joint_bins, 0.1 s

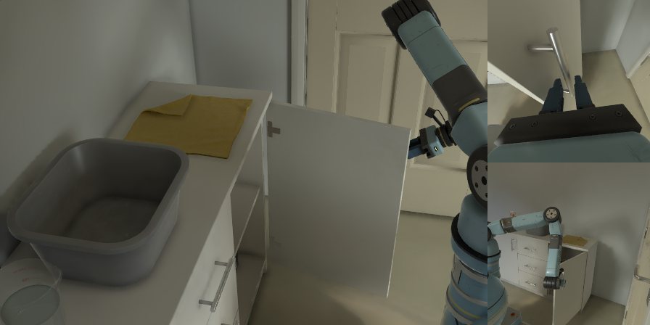R joints 59 71 -36 111 100 93 9, 363 -541 220, 86 8 -50, 10 -100 0, 25. Camera 411 1043 1292, 23 -78 -58, -97 -25 -4

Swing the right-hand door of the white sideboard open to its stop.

131 127 126 136 134 129 124 51
